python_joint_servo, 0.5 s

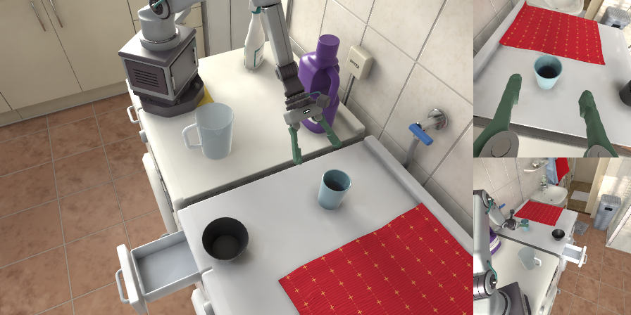R joints 13 57 102 -138 32 -13, 540 -199 1031, 58 -49 -65, -69 -72 -7, 100. Camera 546 -788 1687, -22 59 -78, 94 35 0
arm.servo_j([0.219, 0.987, 1.785, -2.409, 0.561, -0.226])
arm.gripper.move(0.100)

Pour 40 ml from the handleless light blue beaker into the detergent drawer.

arm.servo_j([0.247, 1.065, 1.672, -2.579, 0.503, -0.283])
